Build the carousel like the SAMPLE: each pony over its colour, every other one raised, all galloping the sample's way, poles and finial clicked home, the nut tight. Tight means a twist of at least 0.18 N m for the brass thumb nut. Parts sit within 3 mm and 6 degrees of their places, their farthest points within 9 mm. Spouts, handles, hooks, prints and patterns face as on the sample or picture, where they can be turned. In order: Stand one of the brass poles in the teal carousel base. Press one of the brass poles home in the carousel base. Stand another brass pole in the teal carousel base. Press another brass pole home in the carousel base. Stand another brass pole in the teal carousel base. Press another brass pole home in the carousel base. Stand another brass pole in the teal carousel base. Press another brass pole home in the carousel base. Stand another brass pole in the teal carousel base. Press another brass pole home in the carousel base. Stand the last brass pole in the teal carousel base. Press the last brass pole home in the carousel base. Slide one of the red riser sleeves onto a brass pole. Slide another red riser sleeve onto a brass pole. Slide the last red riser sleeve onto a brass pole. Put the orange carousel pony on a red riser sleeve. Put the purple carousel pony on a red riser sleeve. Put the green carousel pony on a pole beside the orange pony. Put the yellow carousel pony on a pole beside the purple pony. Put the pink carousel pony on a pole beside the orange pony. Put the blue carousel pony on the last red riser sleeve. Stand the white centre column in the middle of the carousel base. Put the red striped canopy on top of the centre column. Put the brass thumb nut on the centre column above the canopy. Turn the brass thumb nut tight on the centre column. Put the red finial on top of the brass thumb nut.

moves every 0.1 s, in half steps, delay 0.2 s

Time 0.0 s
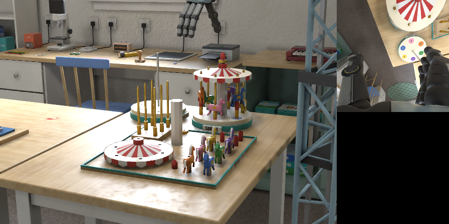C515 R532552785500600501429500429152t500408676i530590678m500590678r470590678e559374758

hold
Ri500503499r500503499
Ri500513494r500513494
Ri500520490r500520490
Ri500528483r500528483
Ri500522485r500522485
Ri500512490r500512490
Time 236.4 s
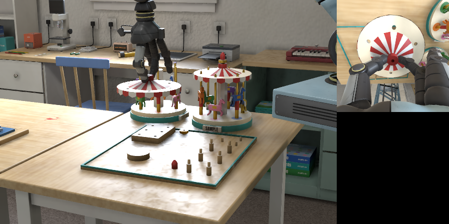C515 R484575691502600504544495590025t500474675i530602674m500522678r470596676e573441658

R509444623500502500500
R509446620
R510452609502502501500
R507462592
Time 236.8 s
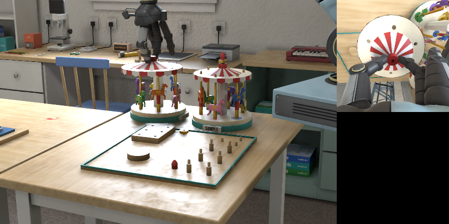C515 R485564716502600504545496589025t500474675i530601674m500522678r470596676e576443667

R505474565
R502484541501500498500
R501492518
hold
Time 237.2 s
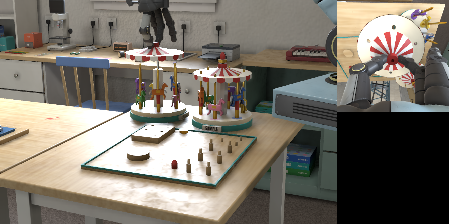C515 R487556735502600504546496589025t500474675i530601674m500522678r470596676e576446674

hold
hold
hold
hold
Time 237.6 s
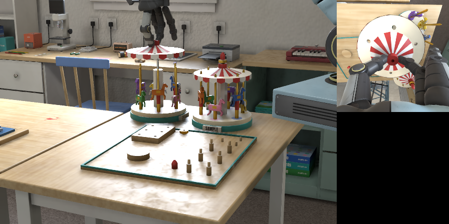C515 R487555738503600504546495589025t500474675i530601674m500522678r470596676e575446675

hold
R499496514
R501492533
R502492561
R504494580
R503498591500498500500
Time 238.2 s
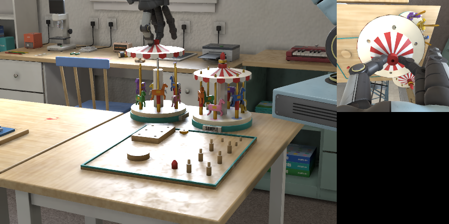C515 R487554740503600505546495589025t500474675i530601674m500522678r470596676e575447676

R502502593
R504508587502498501500
R504514580
R503516557
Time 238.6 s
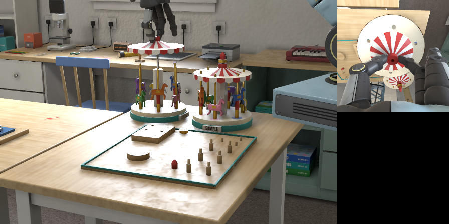C515 R487554758503600504545495589025t500474675i530601674m500522678r470596676e572454685

R500516534
R501514513e501510516
R501510506
R502512501
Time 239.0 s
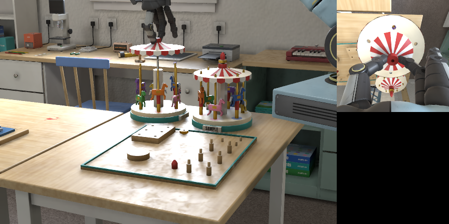C515 R488557770503600504545495589025t500474675i530601674m500522678r470596676e570461692

R500512497
R500512497
R500510500
R500512500
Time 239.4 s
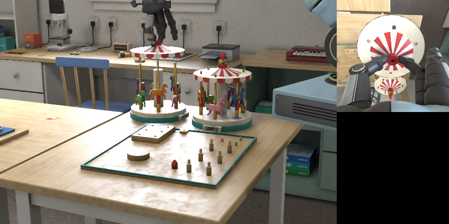C515 R488560771502600505545494589025t500474675i530601674m500522678r470596676e570462694

R498512499
R501506498
hold
hold
